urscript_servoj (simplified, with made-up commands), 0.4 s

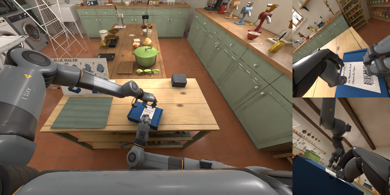R joints 9 15 -79 81 -86 -100 115, 409 3 874, 87 -24 -44, 40 -20 90, 14, tips 17 32 124, 25 62 125, 6 62 124, -13 40 66. L joints 90 43 -123 93 -19 10 105, 502 -26 874, 0 -2 -100, -23 97 -2, 31, tips 14 -24 124, 26 -71 125, 6 -71 125, -13 -40 66. Torso joints 701. Head -1 52. Camera 126 -1 1449, 62 -1 -78, -1 -100 0
right: servoj([0.1625, 0.2548, -1.3821, 1.4078, -1.4940, -1.7371, 2.0093])
right: rq_move(218)
right: set_thumb([0.017, 0.032, 0.124])
right: set_index([0.025, 0.062, 0.125])
right: set_middle([0.006, 0.062, 0.124])
right: set_ring([-0.013, 0.040, 0.066])
left: servoj([1.5744, 0.7530, -2.1411, 1.6281, -0.3280, 0.1815, 1.8322])
left: rq_move(174)
left: set_thumb([0.014, -0.024, 0.124])
left: set_index([0.026, -0.071, 0.125])
left: set_middle([0.006, -0.071, 0.125])
left: set_ring([-0.013, -0.040, 0.066])
set_torso([0.701])
set_head([-0.0092, 0.9014])

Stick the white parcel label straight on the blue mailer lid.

right: servoj([0.1619, 0.2560, -1.3824, 1.4088, -1.4945, -1.7373, 2.0095])
right: set_thumb([0.016, 0.032, 0.124])
left: servoj([1.5482, 0.7896, -2.1469, 1.7056, -0.3667, 0.1499, 1.7935])
left: rq_move(172)
left: set_thumb([0.016, -0.023, 0.124])
left: set_index([0.026, -0.070, 0.125])
left: set_middle([0.006, -0.071, 0.124])
